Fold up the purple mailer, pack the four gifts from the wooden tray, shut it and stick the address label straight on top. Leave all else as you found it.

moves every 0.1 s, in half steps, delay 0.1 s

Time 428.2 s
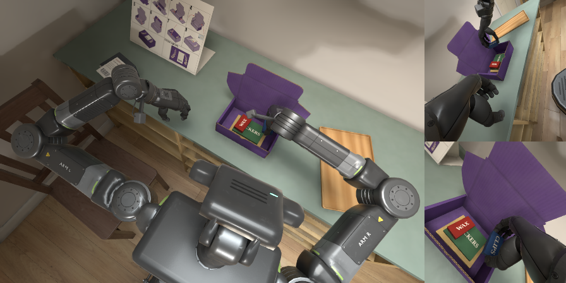C566 R558672341500600500526500597055t514512624i521582625m505582626r487582622l472578610e614629268 L473662340500600500403500478039t515480624i521426626m504427625r488426621l473423609e384639305

R487566509
R496564501t501521497
R501552498
R501536498
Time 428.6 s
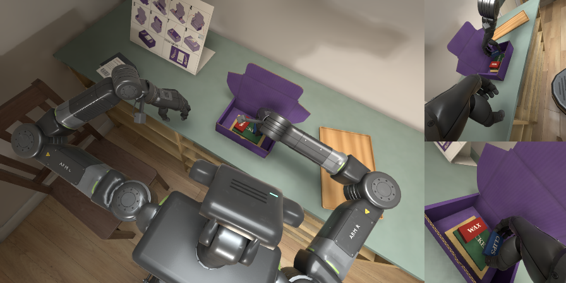C566 R554684345500600500521500598055t514512624i521582625m505582626r487582622l472578610e612636271 L473662340500600500403500478039t515480624i521426626m504427625r488426621l473423609e384639305

R501528496
R501516498
R501508498
R501502498t502521497m500492498r500497499
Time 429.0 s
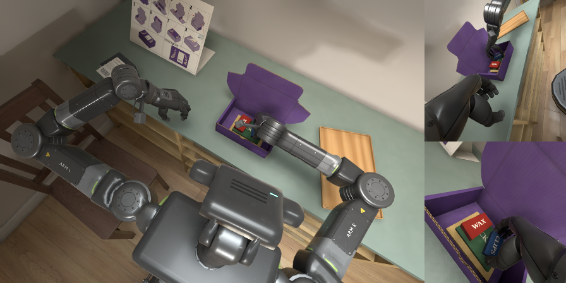C566 R554691345500600500521500598055t514512624i521582625m505582626r487582622l472578610e612640272 L473662340500600500403500478039t515480624i521426626m504427625r488426621l473423609e384639305

hold
hold
hold
hold
